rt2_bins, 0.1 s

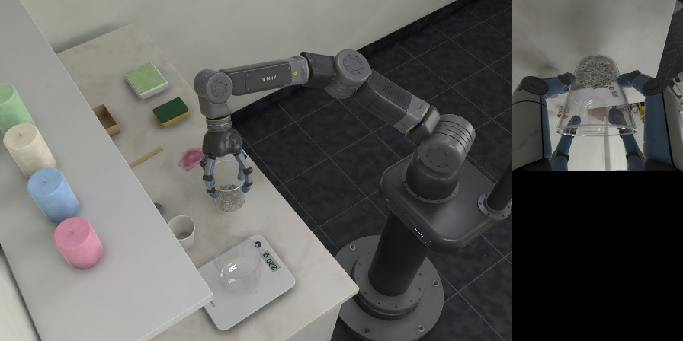R 570 -210 126, 20 49 -85, -43 82 37, 90, tips 0 -55 147, 51 -1 146, 1 51 146, -52 0 146. Camera 901 442 1193, -31 -49 -81, -83 56 -2

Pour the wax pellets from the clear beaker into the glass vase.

0 128 128 128 128 128 128 127 128 128 128 128 128 128 128 128 128 128 128 128
